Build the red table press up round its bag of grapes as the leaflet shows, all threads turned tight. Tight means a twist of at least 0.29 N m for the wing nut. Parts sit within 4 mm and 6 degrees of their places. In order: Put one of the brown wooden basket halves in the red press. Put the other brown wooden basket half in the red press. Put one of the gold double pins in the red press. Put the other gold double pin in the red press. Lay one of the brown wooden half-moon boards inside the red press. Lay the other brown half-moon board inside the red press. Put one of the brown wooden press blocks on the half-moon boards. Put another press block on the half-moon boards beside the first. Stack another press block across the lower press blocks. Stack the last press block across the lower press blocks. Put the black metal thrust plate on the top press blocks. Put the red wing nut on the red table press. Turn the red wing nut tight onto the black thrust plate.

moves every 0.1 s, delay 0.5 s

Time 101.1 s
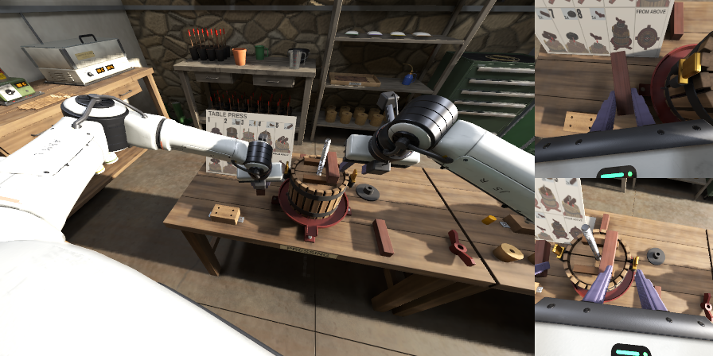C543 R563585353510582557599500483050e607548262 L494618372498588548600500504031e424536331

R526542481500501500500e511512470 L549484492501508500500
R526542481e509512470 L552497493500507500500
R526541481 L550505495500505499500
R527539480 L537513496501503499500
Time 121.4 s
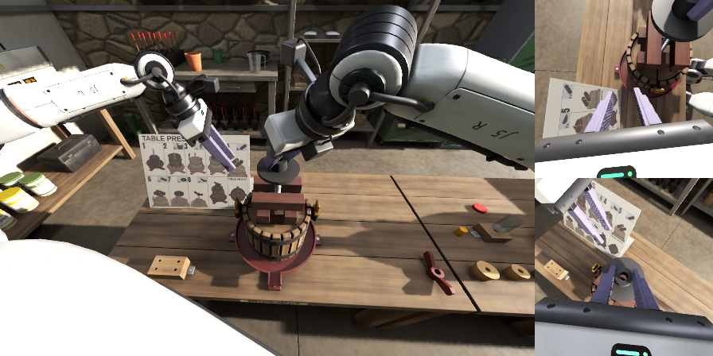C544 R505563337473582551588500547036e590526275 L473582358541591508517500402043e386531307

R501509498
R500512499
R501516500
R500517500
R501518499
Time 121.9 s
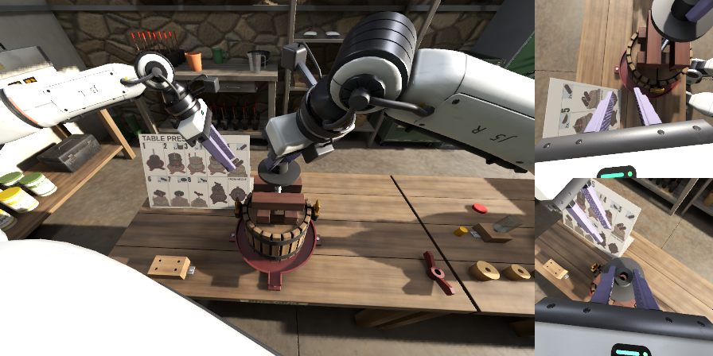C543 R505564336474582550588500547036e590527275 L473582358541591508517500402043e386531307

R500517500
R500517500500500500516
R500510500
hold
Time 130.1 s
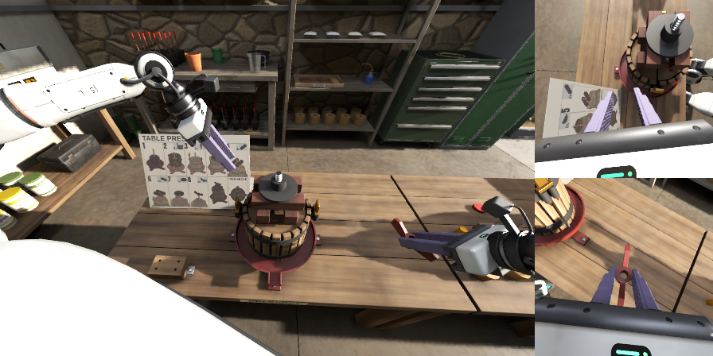C543 R593612316477582552591499542034e631545210 L473582358541591508517500402043e386531307

R456470510500485500500
R455471510500484501500
R455471510501484501500
R454472510501484500500
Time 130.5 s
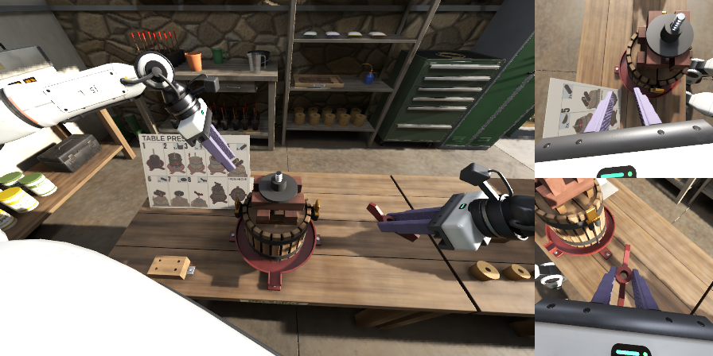C543 R574598320465582545578500562034e630543222 L473582358541591508517500402043e386531307

R454472510500483500500
R454473510500483501500
R454475510501483501500
R453476510501483500500
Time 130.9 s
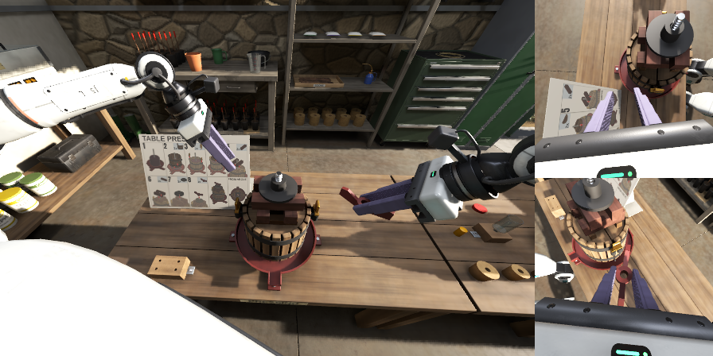C543 R554585325455582535562500579034e625539238 L473582358541591508517500402043e386531307

R453477510500483500500
R453480510500483500500
R456485510501484500500
R468498507501489500500
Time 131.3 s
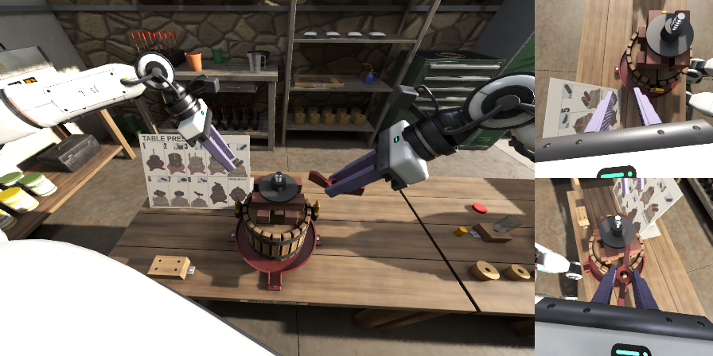C543 R534574328448582522540500592034e614535256 L473582358541591508517500402043e386531307

R483510504501494501500
R494511502
hold
R500499499500500500500
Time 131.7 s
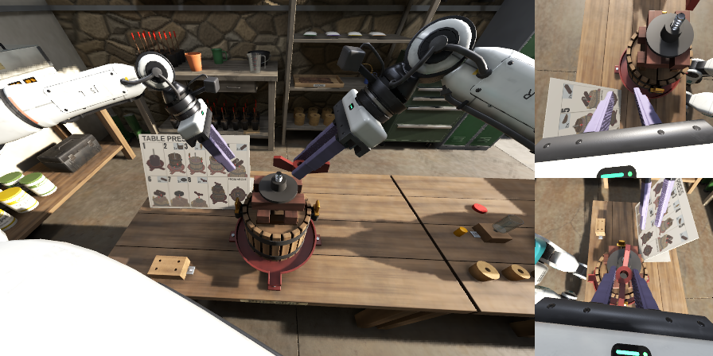C543 R513564333444582507514501599034e596530271 L473582358541591508517500402043e386531307

hold
R501500500
R502501499
R503502498
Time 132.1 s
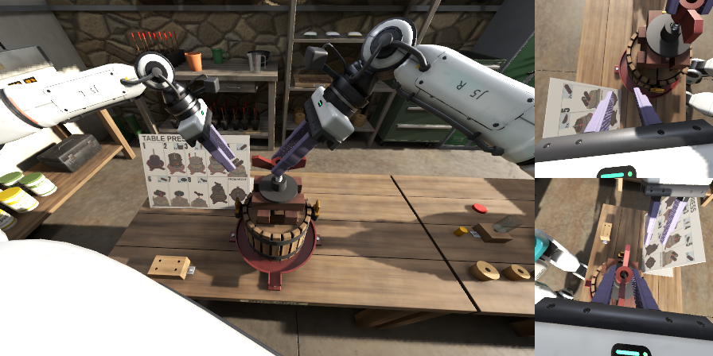C543 R504566335443582502503500600034e587531276 L473582358541591508517500402043e386531307

R502504498
R501505499499501500500
R500503500499508500500e508498495
R501501501499516500500 Le500499500
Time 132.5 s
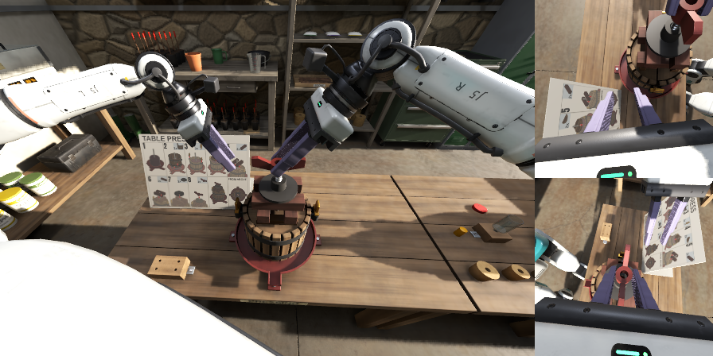C543 R504566335443582502502500600034e587531276 L473582358541591508517500402043e386532307

R501501501499519500500
R501501501499519500500
R501501501500519500500
R501501501500519500500
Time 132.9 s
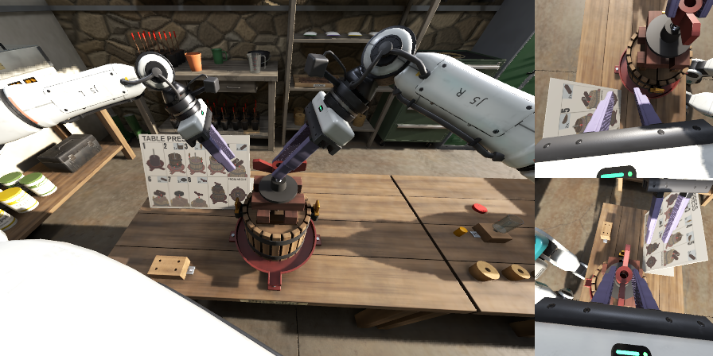C543 R505568334443582502503500600034e589532276 L473582358541591508517500402043e386532307

R501501501500519500500
R501501501500519500500
R501501501500519500500
R502501501500519500500
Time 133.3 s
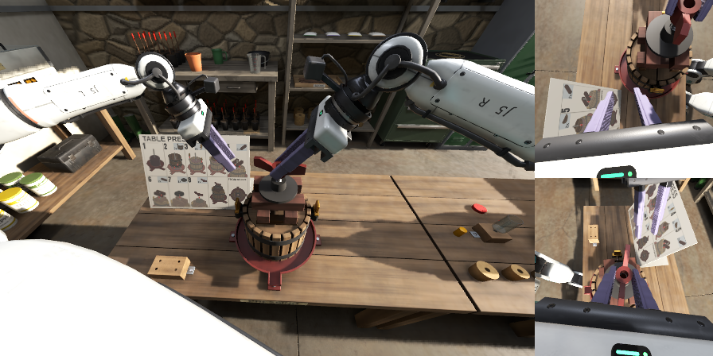C543 R505568335445582517529500596034e595529273 L473582358541591508517500402043e386531308

R502501501500519500500
R502502501500519500500
R502502501500519500500
R502502501500519499500
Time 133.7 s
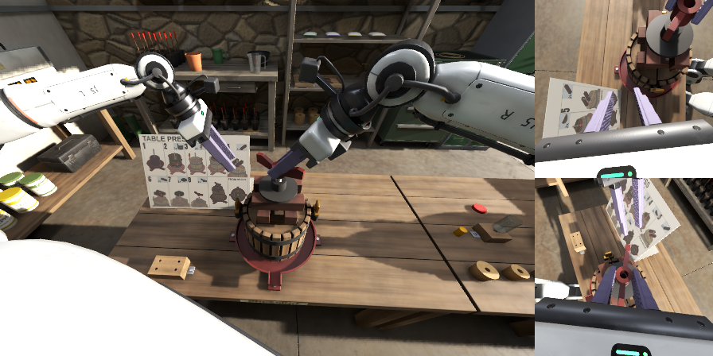C543 R505568335452582532555500584034e597524270 L473582358541591508517500402043e386531307

R502501501500519499500
R502501501500519499500
R502501501500520499500
R502501501500518499500
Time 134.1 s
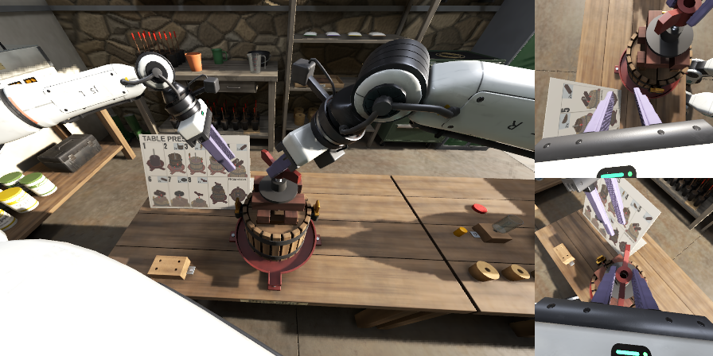C543 R505568335463582544576500564034e596518270 L473582358541591508517500402043e386531307

R502498501500511499500
R501496500
R501495500
hold
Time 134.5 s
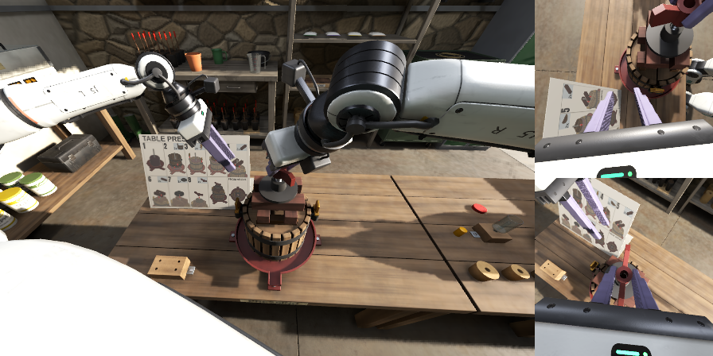C543 R506568336477582553592500540034e591513271 L473582358541591508517500402043e386531307

hold
R501495500500500499540
R501495500500500499540
R501495500500500499540
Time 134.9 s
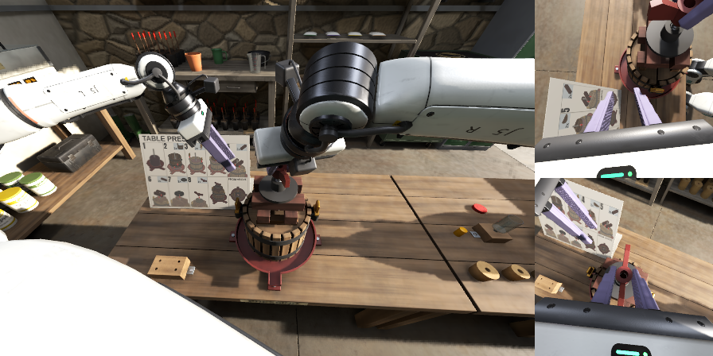C544 R506568336486582556597500524034e586510273 L473582358541591508517500402043e386531307

R501495500500500499540
R501495500500500499540
R501495500500500499540
R501495500500500499540
R500497500500500500540
R499500500500500500540
R500501500500500500540
R500500500500500500540
R500500500500500500538
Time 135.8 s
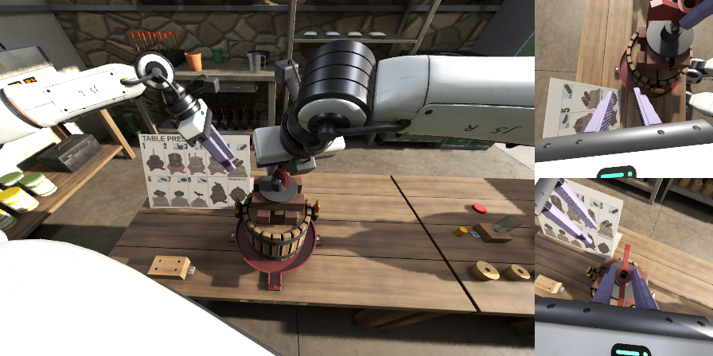C544 R506568336487582556597500523042e586510273 L473582358541591508517500402043e386531307

hold
hold
R502498505
R506494513
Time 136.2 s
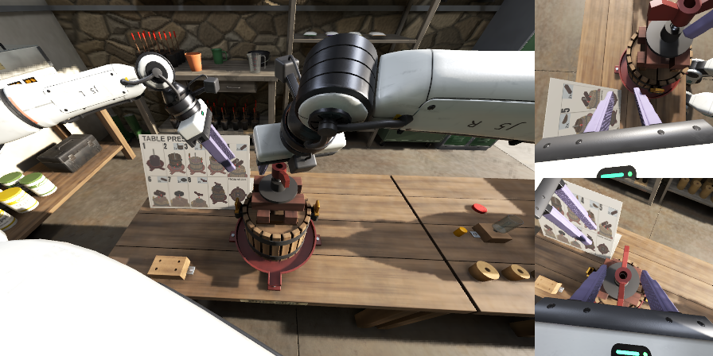C543 R506567336487582556597500523077e586510273 L473582358541591508517500402043e386531307

R513493521
R521496528
R531499526
R541501517
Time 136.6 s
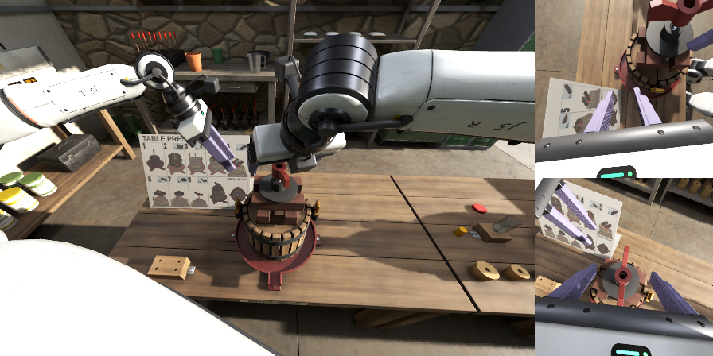C543 R506567336487582556597500523115e586510273 L473582358541591508517500402043e386531307

R544500501
R545500484
R531501468
R514502458
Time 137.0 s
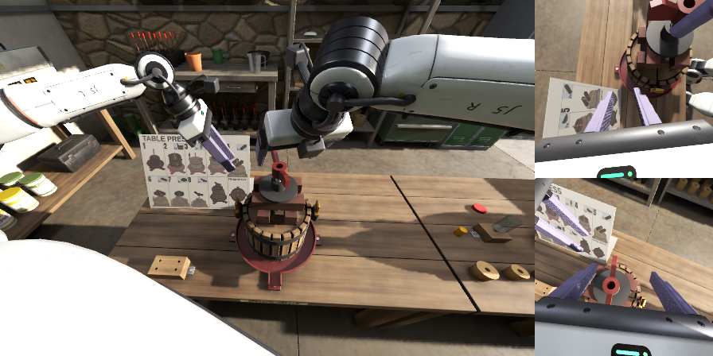C543 R511565344487582556597499523115e587511273 L473582358541591508517500402043e386531307

R492501457e509490487
R474501464
R462502479
R455501497
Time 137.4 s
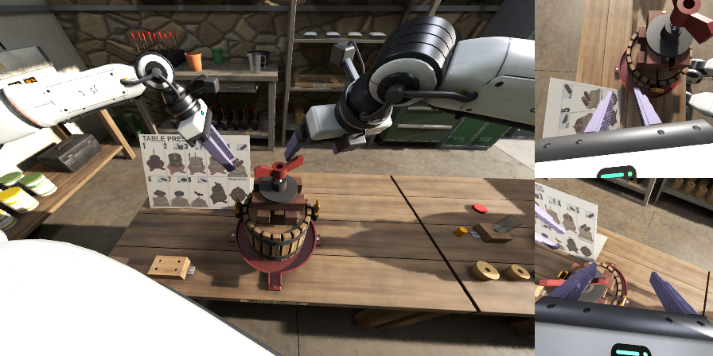C543 R529565346487582556597500523115e600514265 L473582358541591508517500402043e386531307

R459501516
R470501533
R489501542
R509501544
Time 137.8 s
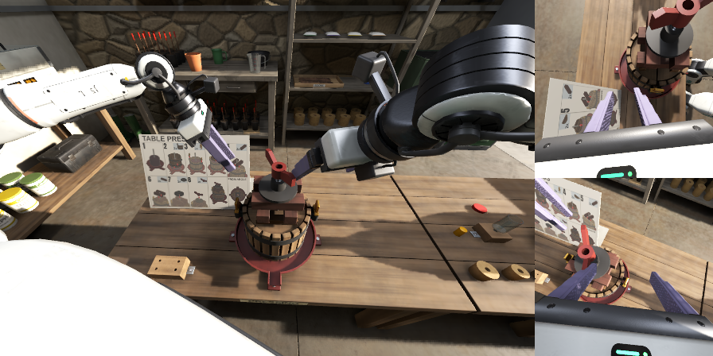C543 R528565329487582556597500523115e605511260 L473582358541591508517500402043e386531308

R527501535
R540500520e522505489
R544500501
R542500482
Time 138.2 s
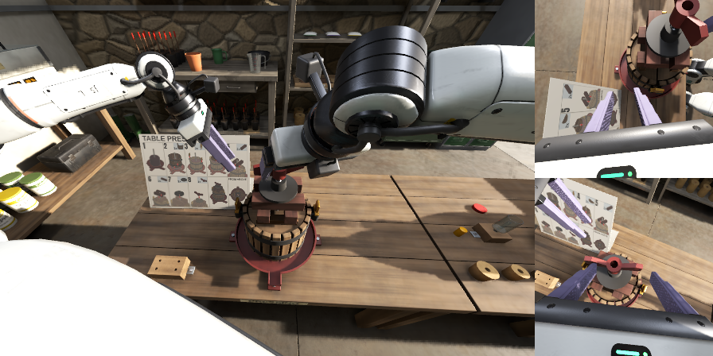C543 R512566334487582556597499523115e591510270 L473582358541591508517500402043e386531308

R529501467
R512501458
R491502457
R472502465
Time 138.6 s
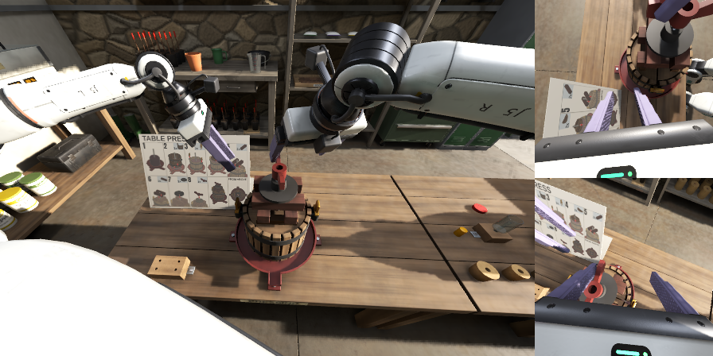C544 R520566348487582555597500524115e593513270 L473582358541591508517500402043e386531307

R460501481e475487517
R455501500
R461501518
R472501534
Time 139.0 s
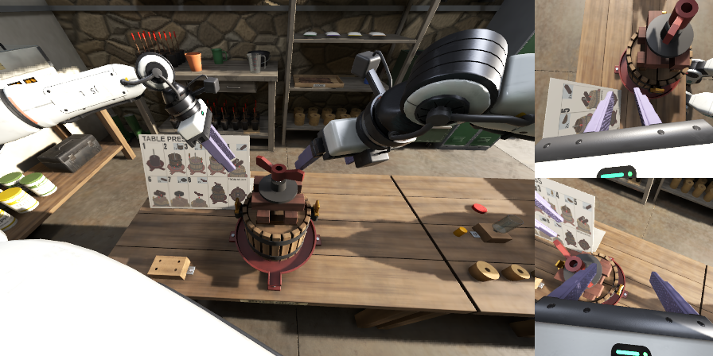C543 R533566336487582556597500523115e606514260 L473583358541591508517500402043e386531307

R491501542
R511501543
R529501533
R542500518
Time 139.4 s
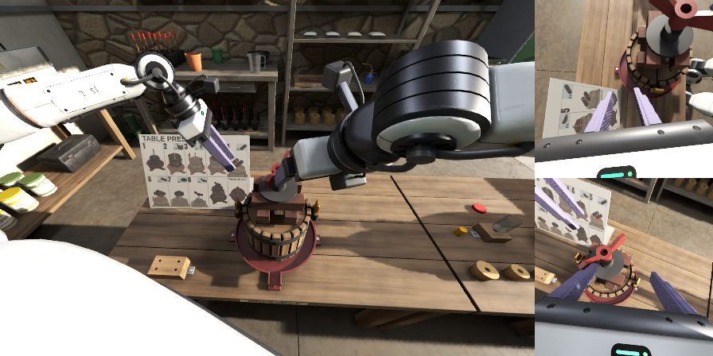C543 R518567328488582556597499523115e597509266 L473582358541591508517500402043e386531307

R544500499
R541500480e535499474
R527501466
R508501457
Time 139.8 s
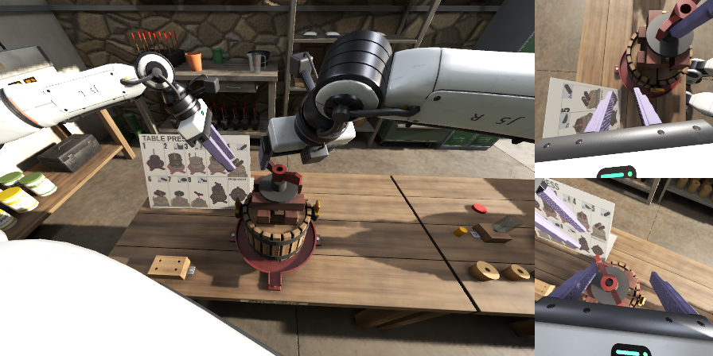C543 R513567344487582555597499523115e589512272 L473582358541591508517500402043e386531307

R488502458
R471501467
R459501483
R455501502
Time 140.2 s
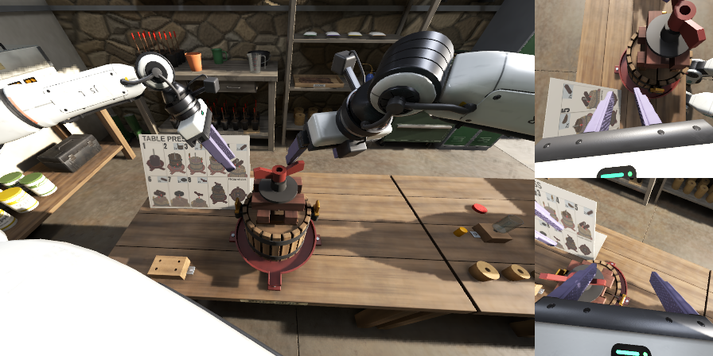C543 R530567345487582556597500523115e601515265 L473582358541591508517500402043e386531307

R461502520e463496525
R474501536
R494501543
R514501542
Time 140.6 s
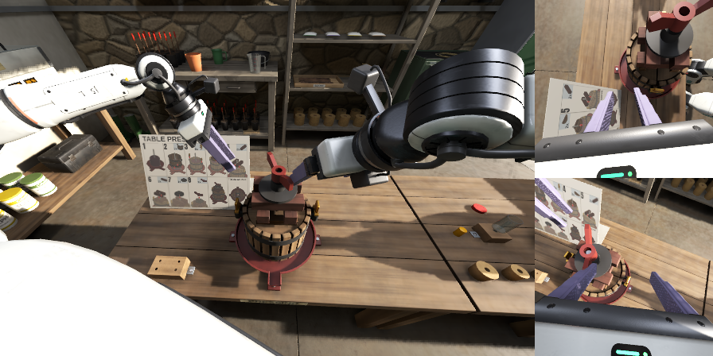C543 R527568328487582556597500523115e605512261 L473583358541591508517500402043e386531307

R531501531
R542500516
R544500497
R540500478
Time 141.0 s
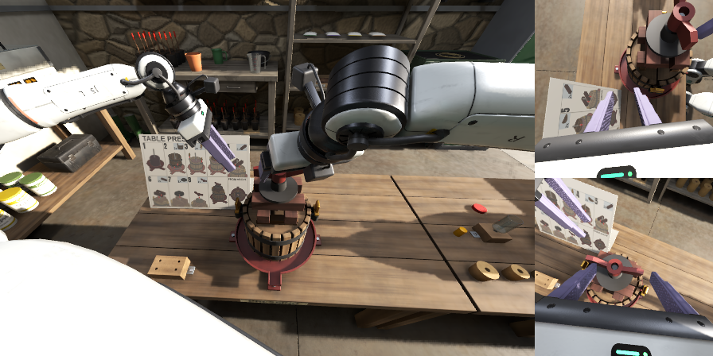C543 R511568335488582556597499523115e590511271 L473582358541591508517500402043e386531307

R525501464
R505501456e518492480
R486502459
R468502469
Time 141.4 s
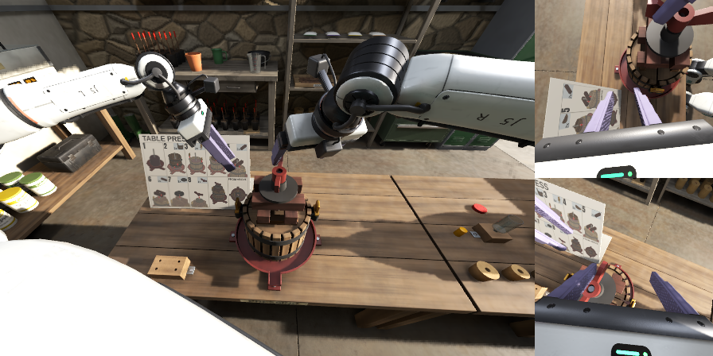C543 R522569348487582555597500524115e594515270 L473582358541591508517500402043e386531307

R461501484
R462501500
R469501510
R479501515
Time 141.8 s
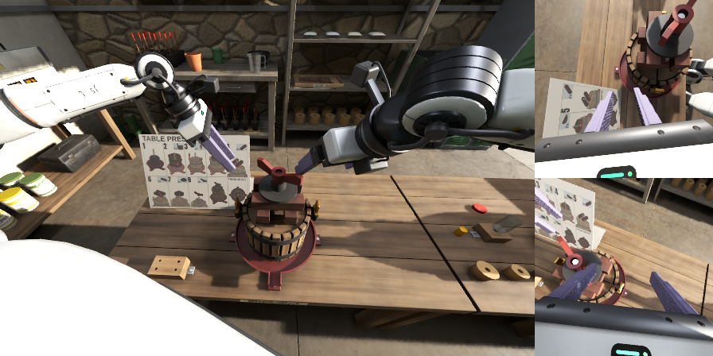C543 R532569335487582556597500523115e606514260 L473582358541591508517500402043e386531307

R489500512
R496500506
hold
hold
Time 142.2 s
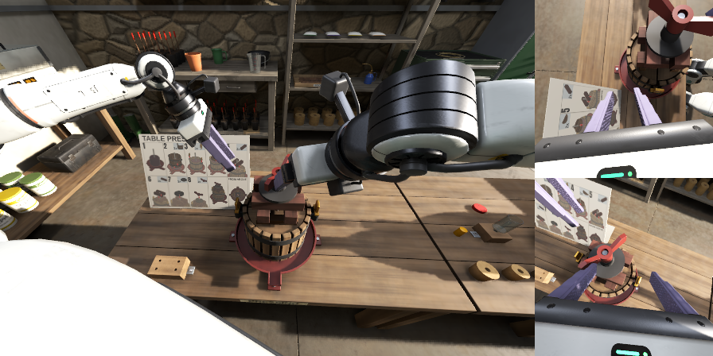C543 R518569327488582556597499523115e598511266 L473582358541591508517500402043e386531307

R499502504
R497504508501499500500
R496504510
R497501510500500501500
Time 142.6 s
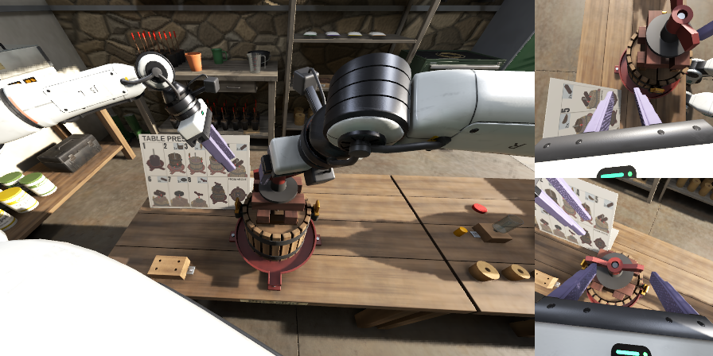C543 R512569332487582556597499523115e592511270 L473582358541591508517500402043e386531307

R498500510
R500499511
R502500512
R503500513
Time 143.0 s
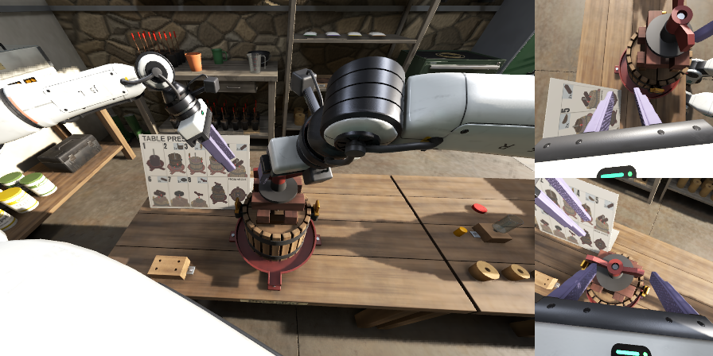C543 R511570333487582556597499524115e591512271 L473582358541591508517500402043e386531307

R504499512
hold
hold
R505499509
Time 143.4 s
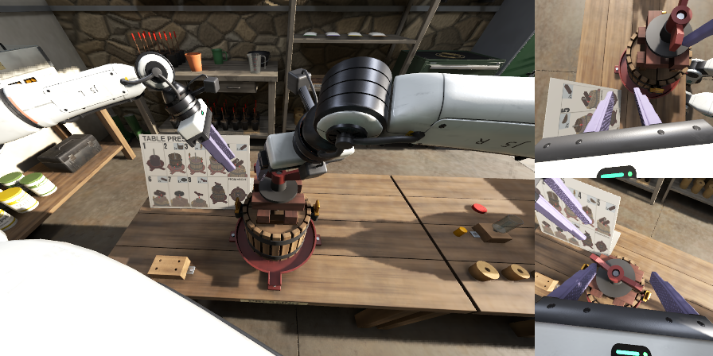C543 R510571337485582555597500525116e590513272 L473582358541591508517501402043e386531308

R505499507
R507499498
R508497488e505491494
R506488481
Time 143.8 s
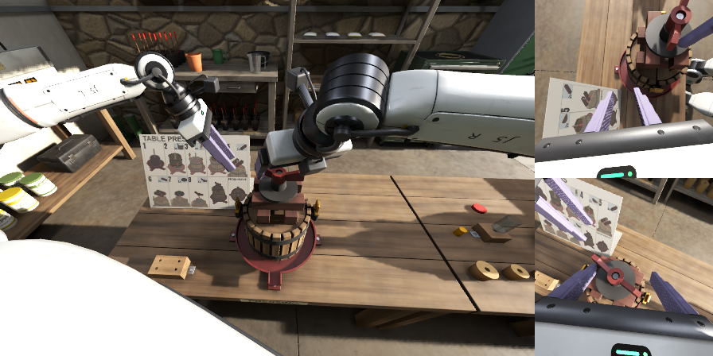C543 R510571338484583554596501528116e590514273 L473582358541591508517501402043e386531308

R503477478
R503466482
R503460486
R503458487
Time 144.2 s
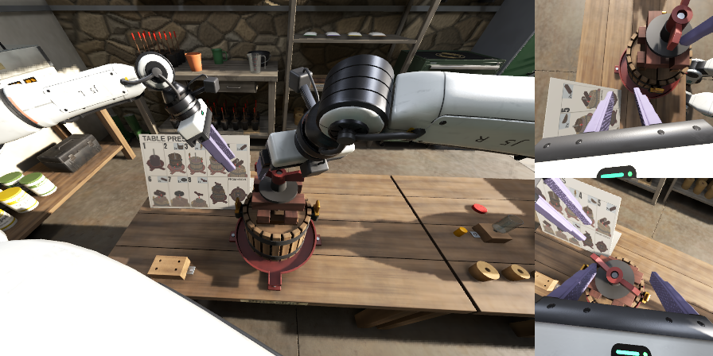C543 R511570337485582555597500526115e591514272 L473582358541591508517500402043e386531307

R503459485
R504460481
R505461479
R505463478
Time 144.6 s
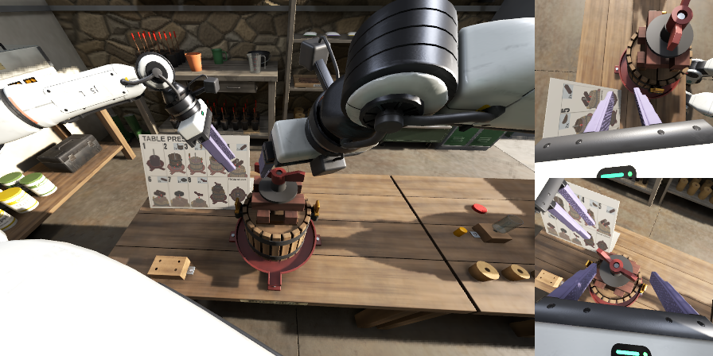C543 R513559329486581556597500524115e593507268 L473582358541591508517500402043e386531307

R505465479
R505472482
R503480487
R502489494
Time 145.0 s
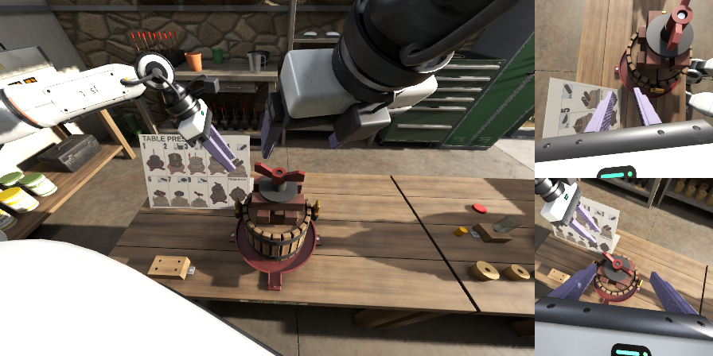C543 R514541321486582556597500524115e595499262 L473582358541591508517500402043e386531307

hold
R500500500
hold
hold
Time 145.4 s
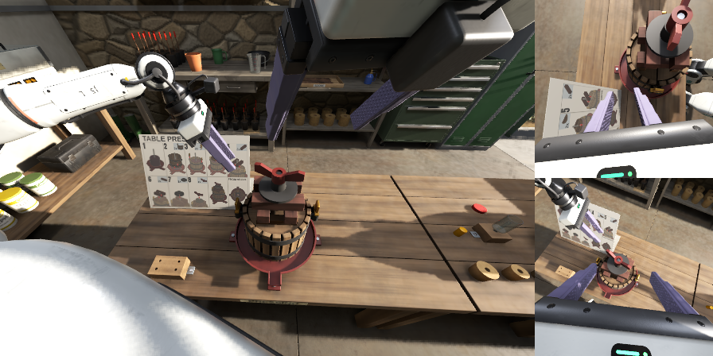C543 R516528313486582556597500524115e596493256 L473582358541591508517500402043e386531307

hold
hold
hold
hold
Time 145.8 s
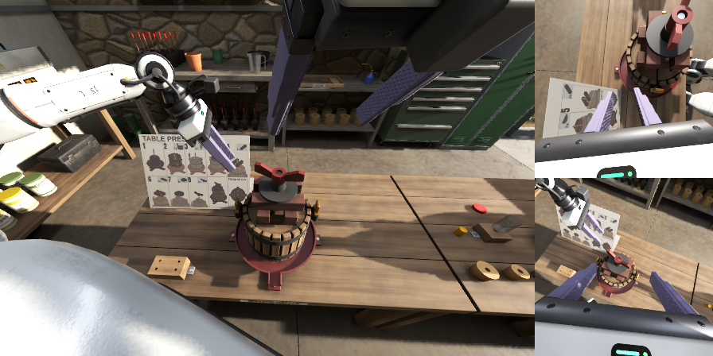C543 R517526312486582556597500524115e596492255 L473582358541591508517500402043e386531307

hold
hold
hold
hold
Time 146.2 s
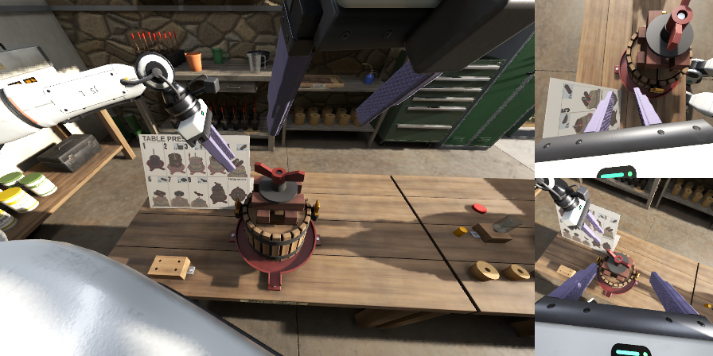C543 R517526312486582556597500524115e596492255 L473582358541591508517500402043e386531307

hold
